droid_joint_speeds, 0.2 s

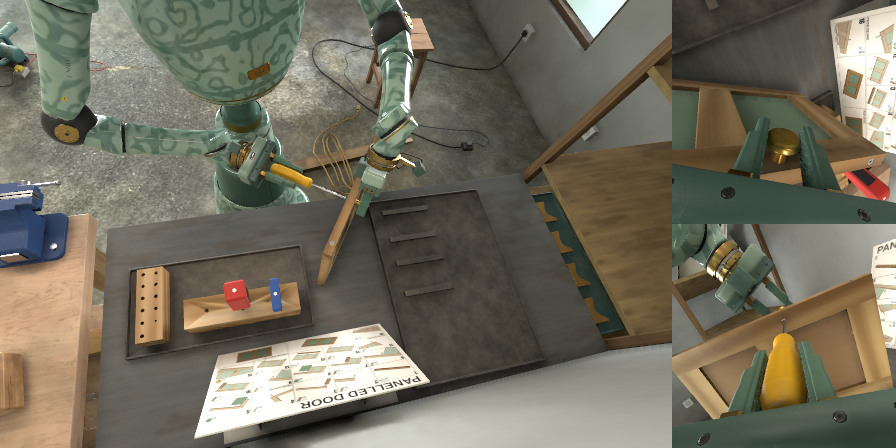R joints 7 35 -69 102 73 47 117, 366 -59 235, 87 49 1, 48 -86 -17, 31. L joints 48 15 -57 74 75 -83 -82, 525 30 233, 22 -36 -91, 45 -79 42, 30. Torso joints 558. Base. Camera 743 -330 961, -27 34 -90, 62 78 11

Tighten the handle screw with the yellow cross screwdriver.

[-0.18, -0.05, 0.27, -0.02, -0.18, -0.25, -1.79, 0.81, 0.00, -0.01, 0.00, -0.01, 0.00, 0.00, -0.01, 1.00, 0.000, 0.000, 0.000, 0.00]
